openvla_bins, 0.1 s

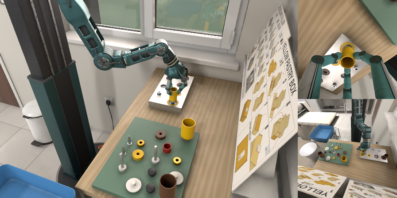R 127 -44 1180, 1 79 62, -99 -9 13, 34, tips 0 -25 152, 22 13 152, -22 13 152. Base. Camera 810, -1 -79 -61

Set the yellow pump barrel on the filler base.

128 129 129 128 128 128 33 128 128 128 128 128 128 128 128 128 128 128 128
